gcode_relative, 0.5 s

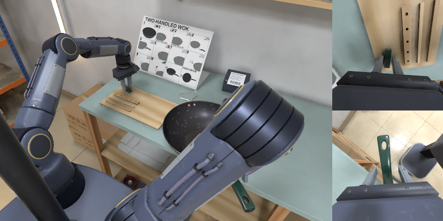R 333 -334 123, -27 -26 -93, -68 73 0, 61. L 636 316 31, 0 0 -100, -96 27 0, 25. Base. Camera -97 -351 746, 64 38 -67, 51 -86 0

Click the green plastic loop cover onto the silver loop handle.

T1 G91 G1 X0.0 Y-0.1 Z-4.5 A0.0 B0.1 C0.0 S20.7
T2 G91 G1 X0.2 Y-0.2 Z-1.8 A0.0 B0.2 C0.0 S0.2
